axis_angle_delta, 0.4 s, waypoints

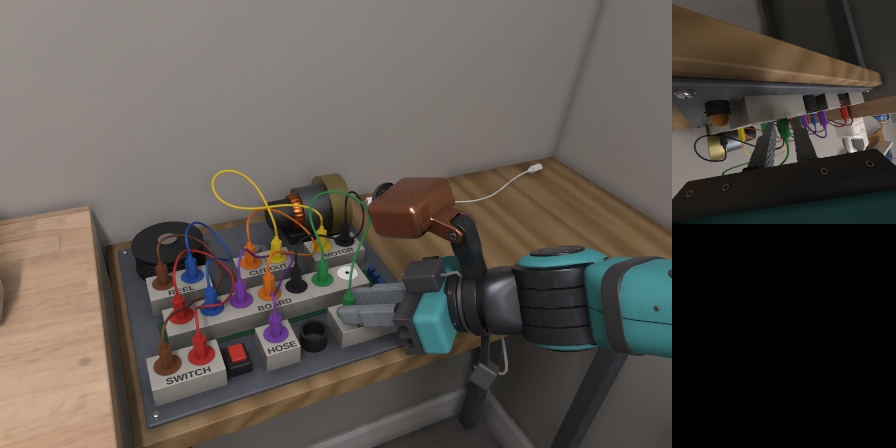R 476 285 42, 51 74 -43, -83 56 0, 23. Camera 52 408 461, 80 -18 -57, -18 -98 5

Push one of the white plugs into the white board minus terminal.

position: -0.6 -1.0 0.9; rotation: -0.59 0.81 0.03 0.6; gripper: 2.4
